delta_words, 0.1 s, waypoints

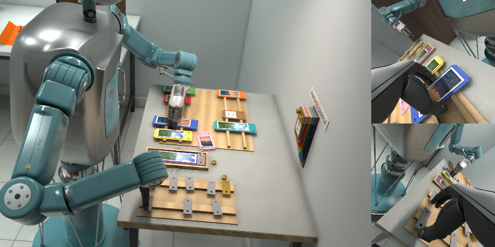R -47 764 763, 0 100 2, 4 -2 100, 65, tips 15 6 124, 21 87 125, 4 87 125. L 16 791 1178, 0 100 0, 11 0 99, 56, tips 15 -11 124, 21 -82 125, 4 -82 125. Base. Camera 808, 4 56 83, 100 -7 0

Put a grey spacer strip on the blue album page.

R open 1t500499500i500501500m500500500 L left 1 cw 1 close 15t500496500i500501500m500500500 B500500500
